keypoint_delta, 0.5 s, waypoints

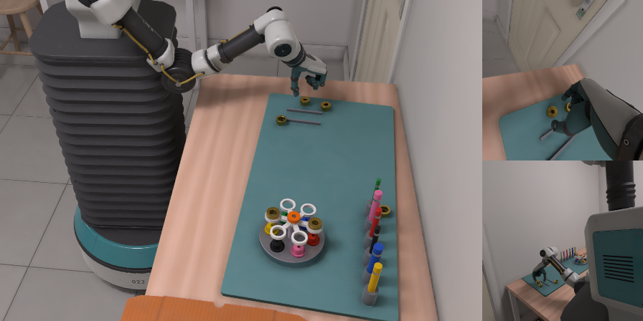R 186 905 1239, 1 100 0, 88 -1 48, 31, tips 15 15 125, 15 78 125, 6 43 74, -10 40 66, -21 39 60. Base. Camera 970, 0 69 72, 100 0 0

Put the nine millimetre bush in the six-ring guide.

R500516501504500502494501498t500505500i500495500m500500499r500500500l500500500 B500500500
